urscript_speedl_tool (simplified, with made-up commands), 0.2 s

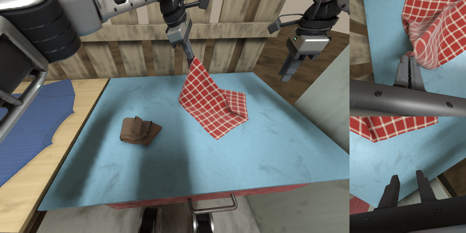R 371 193 384, 12 99 4, 35 -8 94, 31. L 59 168 492, 43 88 21, -25 34 -91, 2. Base. Head 3 46. Camera 504, 0 72 70, 100 0 0

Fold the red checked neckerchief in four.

right: speedl(in_tool([0.127, -0.187, 0.140, 0.23, -0.08, 0.52]), a=5)
right: rq_move(148)
left: speedl(in_tool([0.000, 0.000, 0.000, 0.00, 0.00, 0.00]), a=5)
left: rq_move(249)
set_base([0.000, 0.000, 0.00])
set_head([0.00, 0.00])
